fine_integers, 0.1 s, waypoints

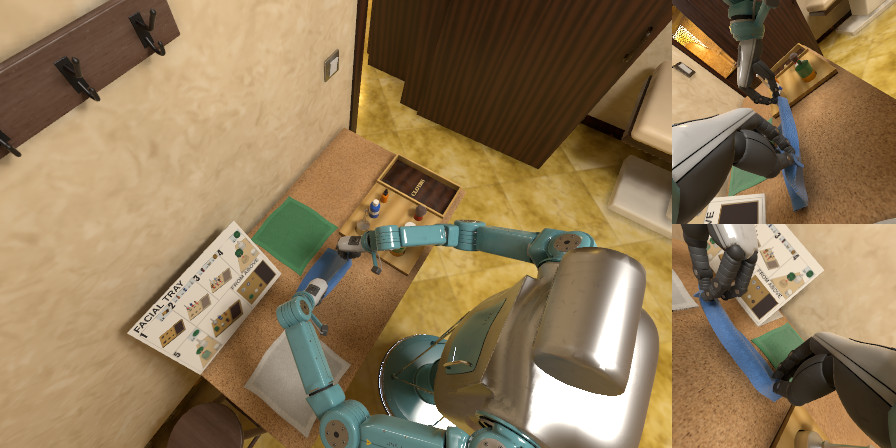R 545 -66 152, 0 0 -100, 98 22 0, 0, tips 13 41 123, 22 54 125, 7 58 126. L 543 109 157, 0 0 -100, -19 98 0, 0, tips 14 -46 122, 21 -56 126, 2 -53 124. Base. Camera 345 328 1223, 25 -39 -89, -83 -56 1
54504,-6554,15234,19613,24531,-2,33,1288,4081,12270,2152,5428,12487,722,5800,12621,54266,10918,15711,-3069,31251,-3,0,1441,-4633,12179,2113,-5587,12562,162,-5330,12405,0,0,0

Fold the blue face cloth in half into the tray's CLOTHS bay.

51670,-6592,12514,19567,24578,-74,0,2004,7492,10359,1943,3265,11291,487,4269,11782,51255,10877,12975,-3023,31224,-37,0,2001,-7561,10475,1934,-2961,11177,440,-4244,11805,30,5,-2
